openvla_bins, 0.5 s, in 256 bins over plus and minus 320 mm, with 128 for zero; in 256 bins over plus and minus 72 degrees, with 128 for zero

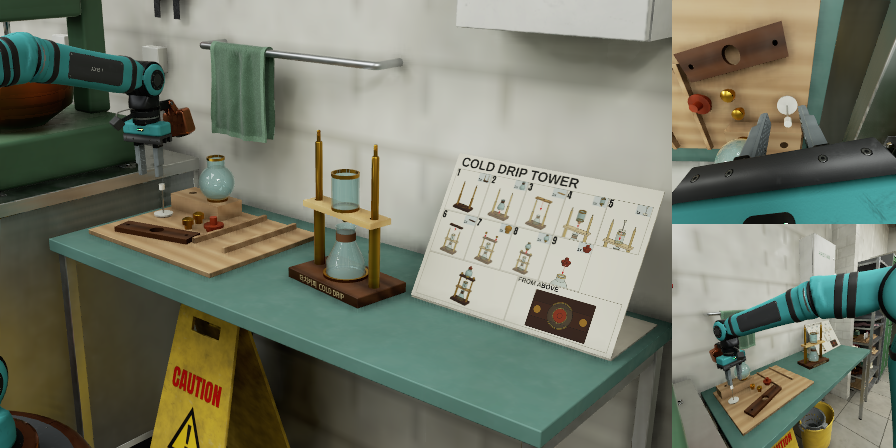R -451 -130 2163, 2 95 32, -89 -13 44, 40. Camera 1466, 0 -95 -31

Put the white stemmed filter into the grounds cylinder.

133 126 135 127 128 129 92
